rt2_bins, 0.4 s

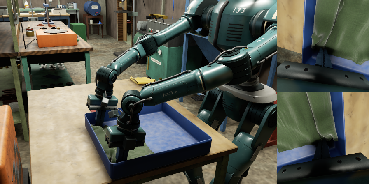R 624 -105 19, 19 -2 -98, 98 -5 19, 2. L 644 161 20, 19 -1 -98, -98 8 -19, 2. Base. Camera 891 757 518, -43 -83 -37, -89 45 2

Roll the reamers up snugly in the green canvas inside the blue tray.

0 125 128 128 129 133 127 248 125 128 128 129 132 128 248 128 128 128
